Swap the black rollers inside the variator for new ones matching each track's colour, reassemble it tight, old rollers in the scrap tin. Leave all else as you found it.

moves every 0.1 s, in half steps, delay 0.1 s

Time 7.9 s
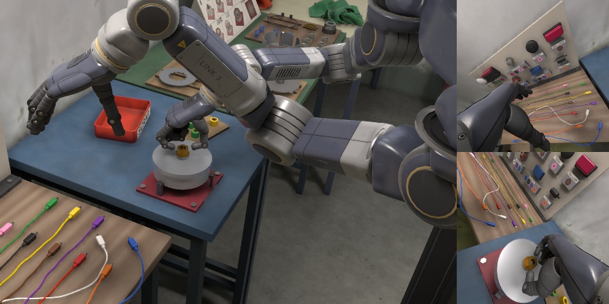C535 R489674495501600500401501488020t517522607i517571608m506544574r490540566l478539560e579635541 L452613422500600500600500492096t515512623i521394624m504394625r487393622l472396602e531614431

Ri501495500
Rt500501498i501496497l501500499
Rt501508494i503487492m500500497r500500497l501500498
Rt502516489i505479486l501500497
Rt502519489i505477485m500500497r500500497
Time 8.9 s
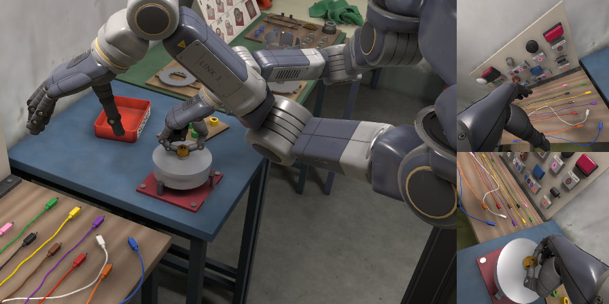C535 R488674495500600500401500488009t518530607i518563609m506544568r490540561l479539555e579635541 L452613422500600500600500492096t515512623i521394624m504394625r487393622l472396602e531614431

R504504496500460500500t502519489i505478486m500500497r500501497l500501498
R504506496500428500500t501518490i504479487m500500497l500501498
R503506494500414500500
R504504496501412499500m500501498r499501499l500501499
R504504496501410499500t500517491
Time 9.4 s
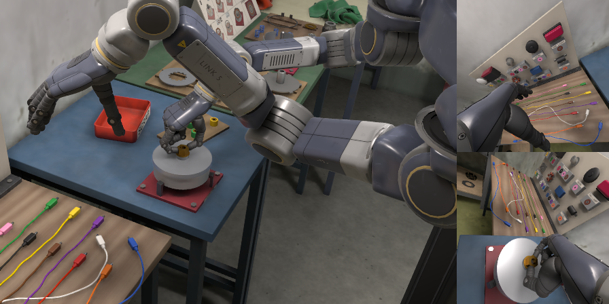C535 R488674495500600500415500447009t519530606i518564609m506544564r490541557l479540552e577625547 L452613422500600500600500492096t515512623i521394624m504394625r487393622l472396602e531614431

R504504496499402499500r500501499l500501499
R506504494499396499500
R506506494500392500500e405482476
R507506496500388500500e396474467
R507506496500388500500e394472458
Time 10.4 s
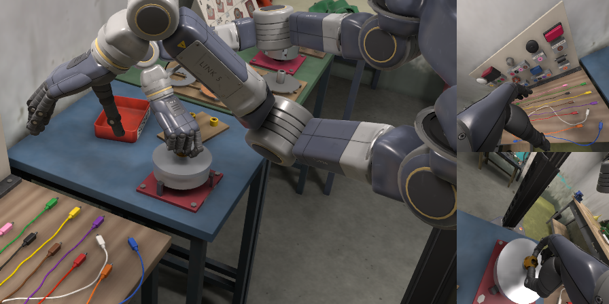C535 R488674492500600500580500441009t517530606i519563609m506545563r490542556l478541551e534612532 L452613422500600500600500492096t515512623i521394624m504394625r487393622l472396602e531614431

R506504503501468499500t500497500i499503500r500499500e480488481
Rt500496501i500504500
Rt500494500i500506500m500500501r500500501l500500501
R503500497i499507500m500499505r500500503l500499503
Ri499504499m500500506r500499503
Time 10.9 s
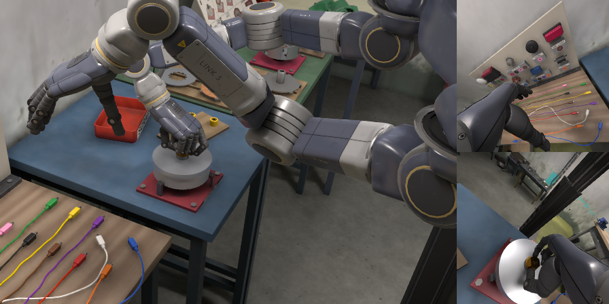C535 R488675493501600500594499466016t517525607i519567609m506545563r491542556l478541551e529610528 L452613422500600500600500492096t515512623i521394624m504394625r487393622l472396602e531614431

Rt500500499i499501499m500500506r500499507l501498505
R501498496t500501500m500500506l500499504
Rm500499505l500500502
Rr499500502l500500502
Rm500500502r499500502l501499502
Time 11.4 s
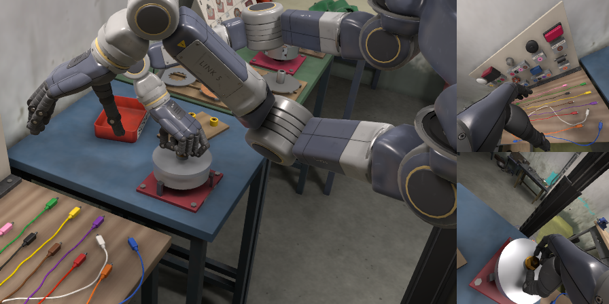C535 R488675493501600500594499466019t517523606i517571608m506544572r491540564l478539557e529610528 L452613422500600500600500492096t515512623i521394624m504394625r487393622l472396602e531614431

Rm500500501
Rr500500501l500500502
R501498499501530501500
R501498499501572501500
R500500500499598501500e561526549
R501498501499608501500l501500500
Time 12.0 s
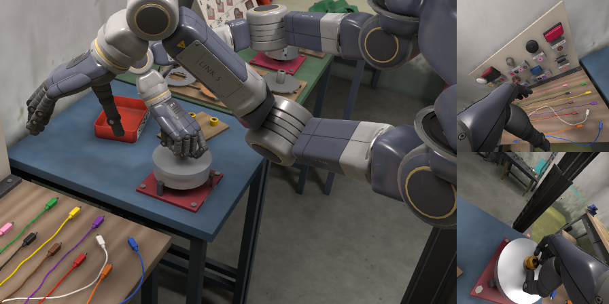C535 R488675492500600501582500443019t517524607i517571608m506544574r490540566l478539560e533612531 L452613422500600500600500492096t515512623i521394624m504394625r487393622l472396602e531614431

R501496501500612500500e591530553
R501498499500612500500
R501498499500612500500e601526538
R501498499500612500500
R503498500500606500500
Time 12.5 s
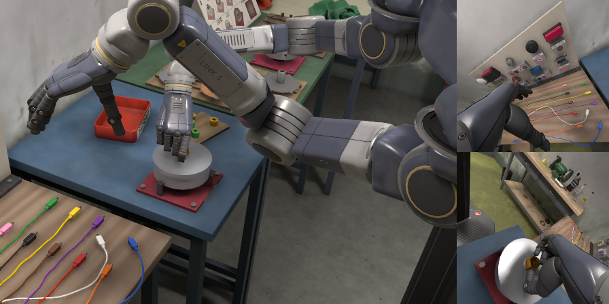C535 R488675493500600501492501400019t517524607i517571608m506544574r490540566l479539560e558620545 L452613422500600500600500492096t515512623i521394624m504394625r487393622l472396602e531614431

R504498498499598501500
R503498497499594501500e559530496
R503498497500590500500e543544483
R503498497500588500500
R501500499500592500500
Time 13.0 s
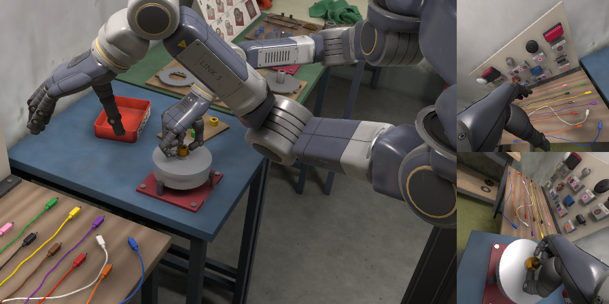C535 R488675493500600500415500447019t517524607i517571608m506544574r490540566l479539560e577627546 L452613422500600500600500492096t515512623i521394624m504394625r487393622l472396602e531614431

R501498501501598499500
R501498501503592500500t501508500i501492500
R503498500503578500500t501511500i501488500
R503500500501554499500t500505499i500498499
R503502500501524499500t501508496i501493496m500500498r500500498l500500498
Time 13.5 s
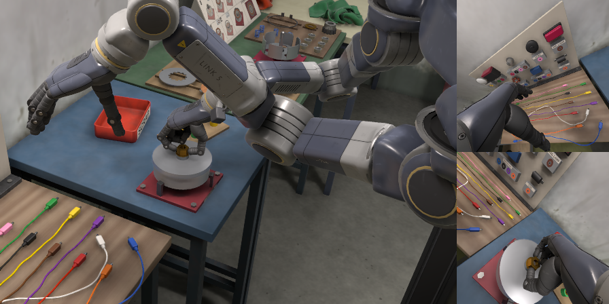C535 R488674493500600500404500526010t517529607i518565608m506544574r490540566l479539560e575643533 L452613422500600500600500492096t515512623i521394624m504394625r487393622l472396602e531614431

R501504499501484499500t502517491i503485490m500500497r500500497
R500502500501438499500t503522488i504480488m500500497l501500497e527460545
R500502500500410500500m500500497r500500497
R499502499500404500500t503524487i504478487m500500497r500500497l501501497
R499502499500404500500m500500497
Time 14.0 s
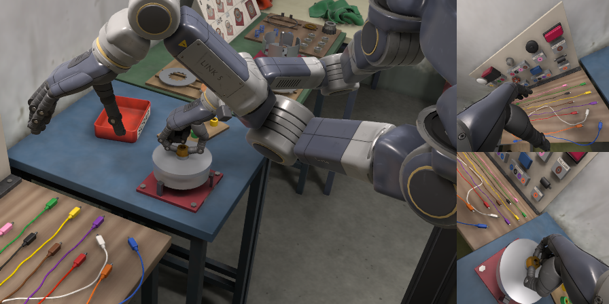C535 R489675493501600500400501498009t518531606i518565607m506544571r490540563l479539557e578638539 L452613422500600500600500492096t515512623i521394624m504394625r487393622l472396602e531614431

R499502499500408500500m500500497r500500497l500500498
R497504497500410503500m500500497l500500498
R497504497499410501500m500500497r500501497l500500498
R498502496499406501500
R497504494499400501500t502524486m500500497r500501498l500501498
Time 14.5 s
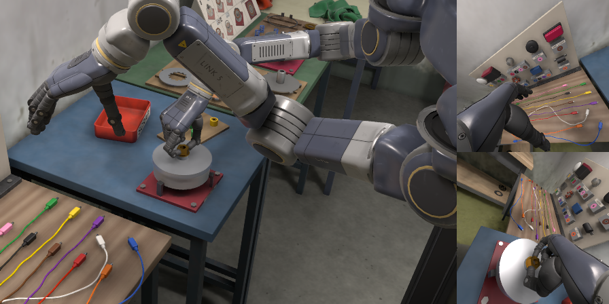C535 R488675494501600501436501423009t518531606i519565607m506544566r490540559l479540553e572623548 L452613422500600500600500492096t515512623i521394624m504394625r487393622l472396602e531614431

R497504494499394501500e405482479
R498504493500390500500
R498504493500388500500m500501499r500501499l500501499e393470459
R500504492499388499500
R501504493499390499500e404470442
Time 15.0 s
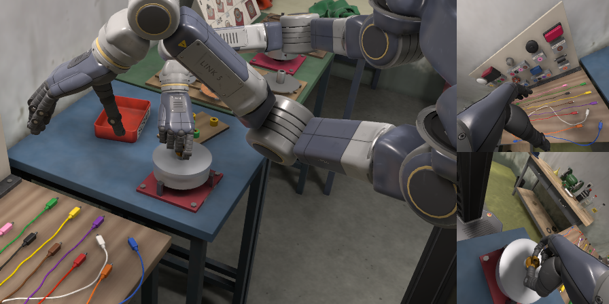C535 R488674494500600501529501404009t518531606i519565607m506544563r490541557l478541551e548617541 L452613422500600500600500492096t515512623i521394624m504394625r487393622l472396602e531614431

R501504493500398500500t501514494i501487494
R501504493500418500500t500501500i500498500
R501504493499444499500t500498500i500501500m500499500r500499500e461486466
R501504493499472499500t499497500i500503500
R501500496t499496500i500504500
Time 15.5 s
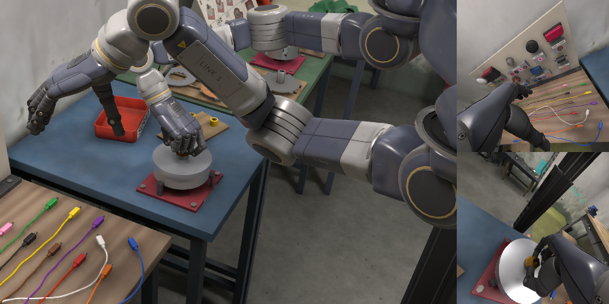C535 R488675493500600500589500455010t519530607i519565607m506545562r490542556l478542551e531611530 L452613422500600500600500492096t515512623i521394624m504394625r487393622l472396602e531615431

Rt498495500i499505500m500500503r500500502l500499501
Rt498495500i498505500m500499506r500499503l501497503
Ri499502500m500501507r500499507l501498505
Ri499500500m500500506
R504498498m500500506l500500502
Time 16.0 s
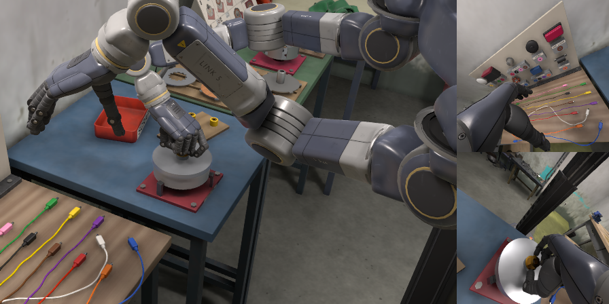C535 R488675493500600500591500458019t517523606i517571607m506543568r491540560l479539554e530610529 L452613422500600500600500492096t515512623i521394624m504394625r487393622l472396602e531614431

Rr500500502l500500503
Rr500500502
Rl500500503
Rr499500502
R501498499501504501500
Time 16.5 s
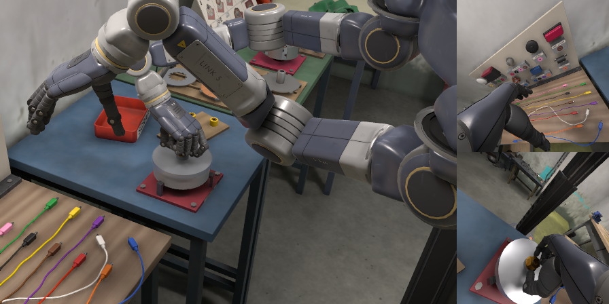C535 R488675493500600500591500458019t517523606i517570607m506543574r491540565l479539559e530610529 L452613422500600500600500492096t515512623i521394624m504394625r487393622l472396602e531614431

R501498499501540501500
R501500499500582500500e551522540
R503498500499606501500
R501498501499614501500e589532554
R501498501500616500500
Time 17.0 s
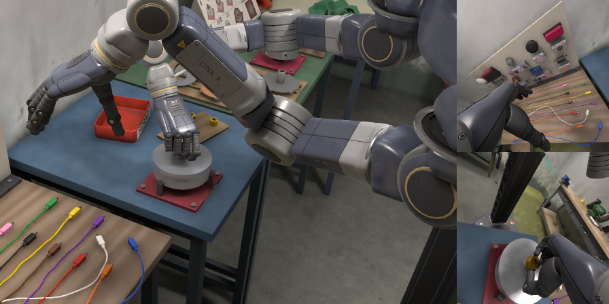C535 R488675493500600501549501413019t517523606i517570607m506543574r490540566l478539559e540615537 L452613422500600500600500492096t515512623i521394624m504394625r487393622l472396602e531614431

R501498499500616500500e603530540
R501496499499614501500
R503496500500608500500e591514523
R503498497500600500500
R503498497499592501500e561530497
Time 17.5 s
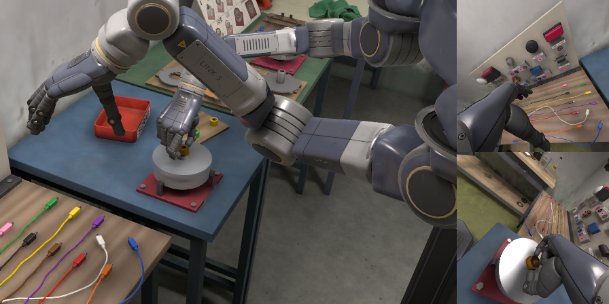C535 R488675494501600501448501415019t517523606i517570607m506543574r490540566l478539559e568621547 L452613422500600500600500492096t515512623i521394624m504394625r487393622l472396602e531614431

R503498497499588501500e548544485
R503498497500588500500
R503498497501588499500
R503498500501592499500
R503500500500604500500
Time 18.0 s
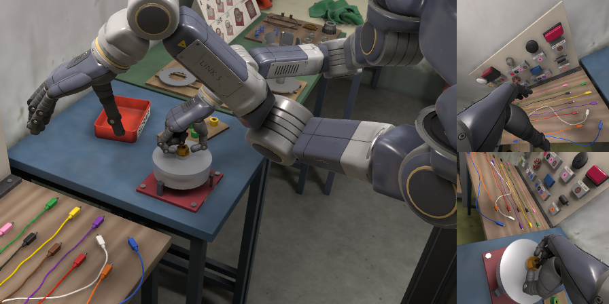C535 R489675493501600500402500481019t517523606i517570607m506543574r490540566l478539559e579632543 L452613422500600500600500492096t515512623i521394624m504394625r487393622l472396602e531614431

R501500499501606501500t501506500i501494500
R503500500503588500500t501510500i501493500
R503500500503562497500t501508498i501493498m500500499r500501498l501500499
R503502500503532497500t500501500i499501500m500500501r500501500l501500500
R503502500501492499500t500502498i501494498m500500499r500500499
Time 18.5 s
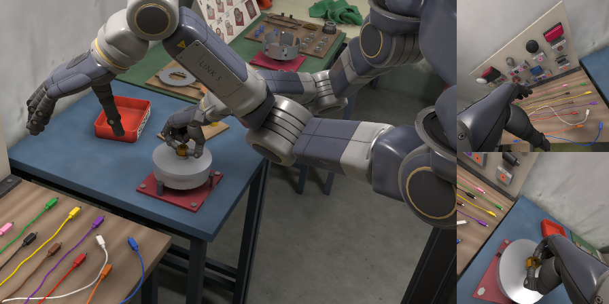C535 R489675493500600500416500555010t517530606i518565607m506543573r490540565l479539559e570647528 L452613422500600500600500492096t515512623i521394624m504394625r487393622l472396602e531614431

R501502499500444500500t502512495i503485494m500500497r500500498l500500498e535472541
R501500499500408500500t503521489i505478487r500500497
R501500499500394500500i504480488m500500497r500500497l501500497
R503502497500394500500t502524487i504477486m500500497r500500497l501501498
R501502499500402500500m500500497r500500497l501501498
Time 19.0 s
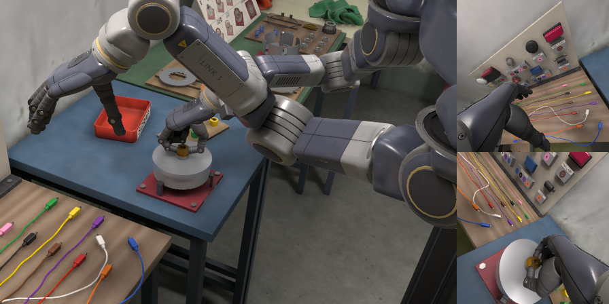C535 R488675494500600500400501491009t518529606i518564607m506543570r490540562l479539556e578638538 L452613422500600500600500492096t515512623i521394624m504394625r487393622l472396602e531614431

R501502499500410500500m500500497l500500498
R501502499500414500500m500500497r500501497l500500498
R500502497499414501500
R500502497499412501500t502523487m500500497r500501497l500501498
R500502497500402500500
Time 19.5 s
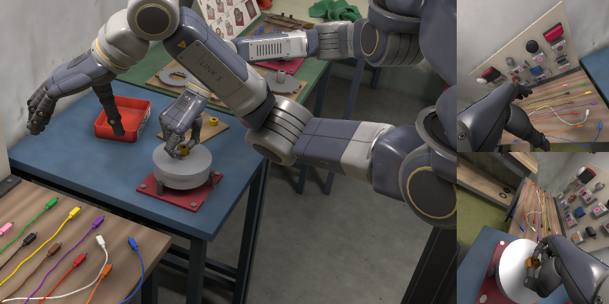C535 R488675494500600500441500420009t518530606i519564608m506543566r490541558l479540553e573623548 L452613422500600500600500492096t515512623i521394624m504394625r487393622l472396602e531614431

R500502497500390500500e402480479
R500504497500382500500t502522488i504477486m500501499r500501499l500501499
R501504496500380500500e387472456
R501504496500382500500
R501504496499382499500t502520489i504479488m500501499r500501499e398466439
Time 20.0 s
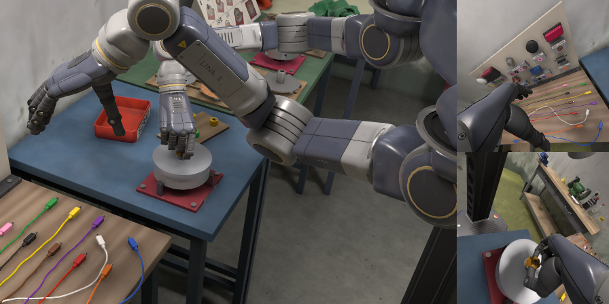C535 R488674493499600501540501408009t518530606i518564608m506544563r490542557l478542551e549617541 L452613422500600500600500492096t515512623i521394624m504394625r487393622l472396602e531614431

R501504496499396499500t501509496i502490496m500501500
R503504494501420499500t500499500i501500500m500499500r500499500
R503502494501452499500t500498500i500501500m500499501r500499501
R501502496501480499500t499496501i499503500
Rt499496500i499504500
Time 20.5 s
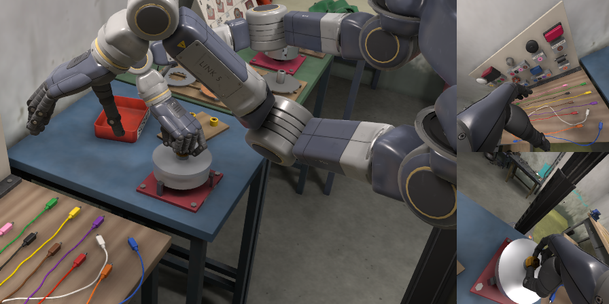C535 R488675493500600500590500457011t519528606i518565608m506544563r490542557l478542551e531611530 L452613422500600500600500492096t515512623i521394624m504394625r487393622l472396602e531614431

R503500497500498500500t499495500i499506500m500500503r500499502l500499501
Rt499495500i499506500m500500506r500500504l501498505
R503500497500502500500t499498500m500499507r500499503l500499503
R501498499500532500500t499500500i499501500m500500506r500499506l500499502e515502514
R501498499500574500500i500499500m500500505l501498503
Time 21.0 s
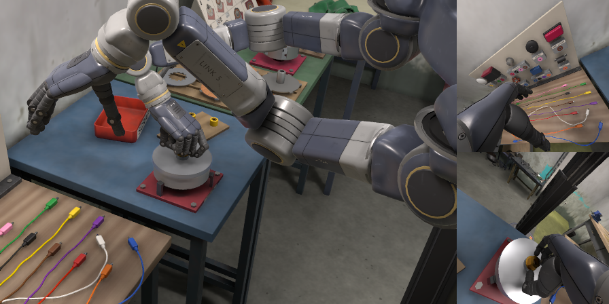C535 R488675493500600500589500455020t517522607i517572607m506543570r490541560l478540555e530611529 L452613422500600500600500492096t515512623i521394624m504394625r487393622l472396602e531614431

R503498500500602500500r500500504e569526552
R503498500500612500500
R501496501500616500500r500500502l500500501e600534551
R501496501500616500500l500501501
R501498499500614500500e603524534
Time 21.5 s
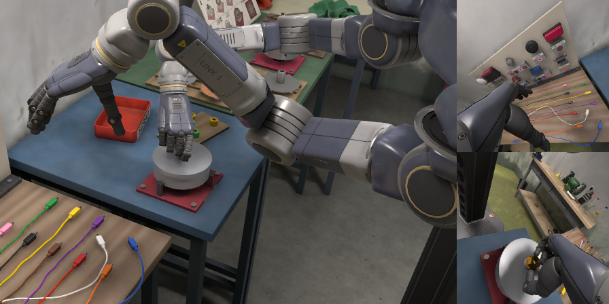C535 R488675494500600501511501401019t517523606i517571607m506543574r490540566l479538558e550618542 L452613422500600500600500492096t515512623i521394624m504394625r487393622l472396602e531614431

R503498497500610500500l500501501
R504498498500602500500l500500501
R503498497499592501500l500500501e565528498
R503498497500588500500e549540486
R503498497500586500500
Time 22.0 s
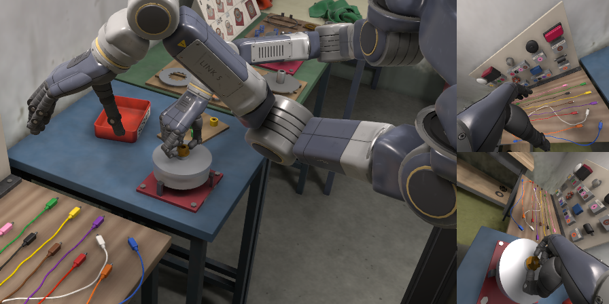C535 R488675493500600500425500434019t517523606i517571607m506543574r490540566l479539559e574624547 L452613422500600500600500492096t515512623i521394624m504394625r487393622l472396602e531614431

R501498499500586500500
R503498500501590499500
R503498500503602500500
R501500499503608500500t501505500i501495500
R503500500503594500500t501510500i501491500
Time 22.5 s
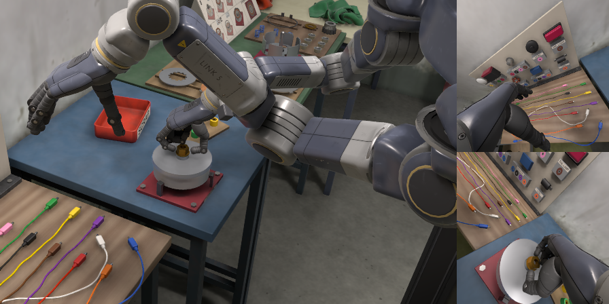C535 R489674493500600499401500516019t517523606i517571607m506543574r490540566l479539560e578639537 L452613422500600500600500492096t515512623i521394624m504394625r487393622l472396602e531614431

R503500500503568500500t501507498i501494498m500500499r500501498l500500499
R503502500501536499500t501513494i502488494m500500497r500500497l500500498e470512480
R503504500501502499500t502520489i504482488l501500497
R503502500501454499500t503521490i504481489m500500497r500500497
R501500501501414499500t503523488i505479488m500500497r500500497l501501497e551454559
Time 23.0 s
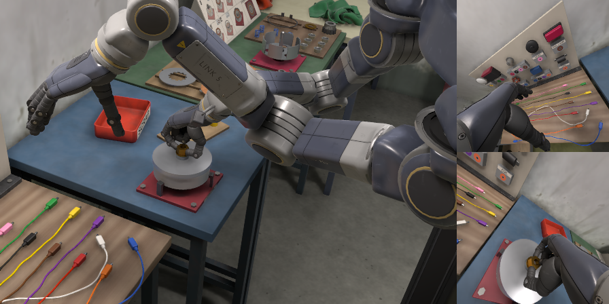C535 R489675493500600500413500549009t518530605i518565606m506544571r491540564l479539557e570647528 L452613422500600500600500492096t515512623i521394624m504394625r487393622l472396602e531614431

R500502500500396500500m500500497
R500504500500392500500i505478487m500500497r500500497l500500498
R499504499500400500500m500500497l500500498
R499504499500408500500m500500497r499500497l500500498
R499502499499410501500
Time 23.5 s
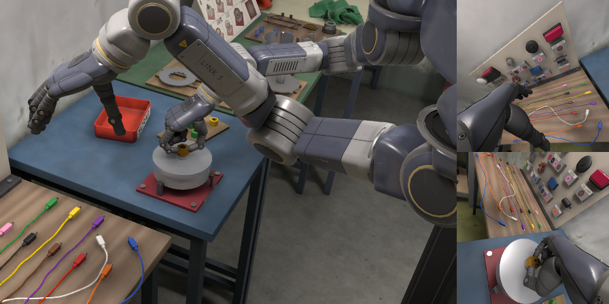C535 R489675494501600500409501460009t519531606i518565607m506544566r491540560l479540554e578630544 L452613422500600500600500492096t515512623i521394624m504394625r487393622l472396602e531614431

R499502499499410501500t501523487m500501497r500501498l500501498
R497502497500410503500
R498502496500402503500
R498504496499390501500r499501499l500501499
R498504496499382499500e389476469
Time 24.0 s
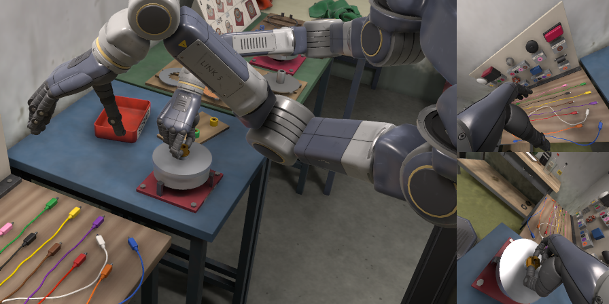C535 R488674494500600501473501404009t519531606i518565607m506545563r491541557l479541551e566622547 L452613422500600500600500492096t515512623i521394624m504394625r487393622l472396602e531614431

R500504494500382500500
R501504493499382501500r500502499e391466449
R501504493497380500500t501522488i505479487r500501499
R501502493499394499500t500511495i502489495
R501502493499418499500t500499500i500499500r500499501e441478452
